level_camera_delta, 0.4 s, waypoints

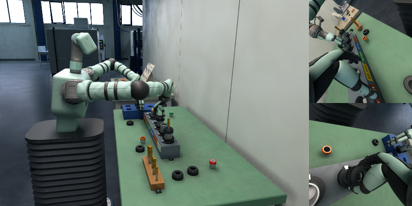R 37 436 1265, 18 97 -19, -69 26 68, 45, tips 13 10 105, 21 67 105, 5 68 105. L -100 433 1488, 1 100 0, -36 1 93, 81, tips 12 9 103, 20 -86 105, 6 -88 106. Camera 576, 0 26 97, 100 -1 0

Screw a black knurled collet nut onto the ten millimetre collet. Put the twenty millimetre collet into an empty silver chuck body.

R502500500500606499485t500520496i498490499m500489498 L440550520500500501500t500502500i500497500m500499500
